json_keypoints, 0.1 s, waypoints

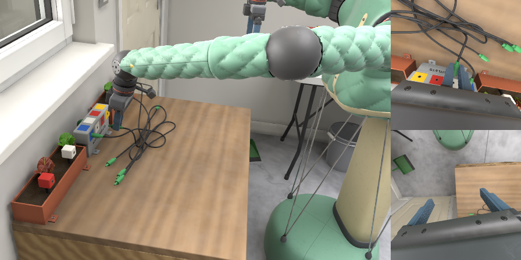R 483 -79 302, 0 0 -100, 0 100 0, 110. L 938 257 88, 17 -3 -99, 17 99 0, 12. Camera 778 1307 710, -7 -86 -51, -100 4 8
{"right": {"points": [483.6, -78.7, 421.8, 483.3, -144.0, 301.9, 483.3, -14.0, 301.6]}, "left": {"points": [917.8, 260.2, 206.1, 940.4, 272.7, 87.8, 935.1, 241.6, 87.8]}}

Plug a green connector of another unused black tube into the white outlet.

{"right": {"points": [482.4, -78.4, 422.3, 482.2, -143.6, 302.4, 482.3, -13.6, 302.2]}, "left": {"points": [933.7, 258.1, 198.9, 955.4, 264.8, 80.6, 951.8, 245.0, 80.5]}}
